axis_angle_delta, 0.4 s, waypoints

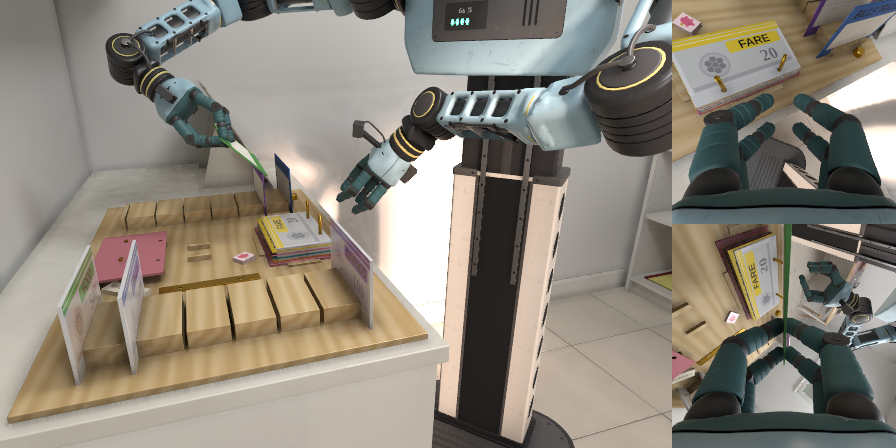R 304 -407 1001, -21 77 -60, -52 43 74, 0, tips 19 -5 130, 19 6 130, -19 5 130, -19 -5 130. L 174 -219 886, 6 -70 -71, -91 -34 25, 19, tips 19 18 131, 19 -18 131, -19 -18 131, -19 18 131. Base. Camera 894 213 1140, -79 -51 -34, -54 84 -2

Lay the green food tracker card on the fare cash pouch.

right position: 1.3 10.4 -6.0; rotation: 0.64 0.77 -0.01 29.2; thumb: 0.0 3.3 -2.7; index: 0.0 -4.5 -4.9; middle: 0.0 -4.5 -4.9; ring: 0.0 4.4 -4.6
left position: 0.0 0.0 0.0; gripper: 2.0; thumb: 0.0 0.0 0.0; index: 0.0 0.0 0.0; middle: 0.0 0.0 0.0; ring: 0.0 0.0 -0.1
base: 0.0 0.0 0.0
